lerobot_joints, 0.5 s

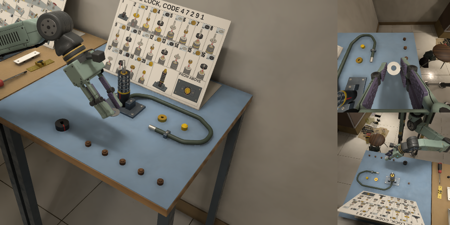R joints -55 91 65 116 62 73 25, 646 -168 123, 4 -67 -74, -100 -3 -3, 33. Torso joints 577. Base. Camera 80 -643 679, 70 37 -61, 52 -85 8
{"j1.pos": -55.1, "j2.pos": 90.7, "j3.pos": 65.1, "j4.pos": 116.0, "j5.pos": 61.8, "j6.pos": 73.0, "j7.pos": 24.9, "grip.pos": 28, "t1.pos": 577.1, "forward.pos": 0.0, "left.pos": 0.0, "turn_left.pos": 0.0}

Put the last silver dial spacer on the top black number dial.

{"j1.pos": -47.0, "j2.pos": 96.4, "j3.pos": 61.5, "j4.pos": 86.3, "j5.pos": 56.7, "j6.pos": 86.5, "j7.pos": 40.3, "grip.pos": 26, "t1.pos": 577.0, "forward.pos": 0.1, "left.pos": 0.1, "turn_left.pos": 0.0}
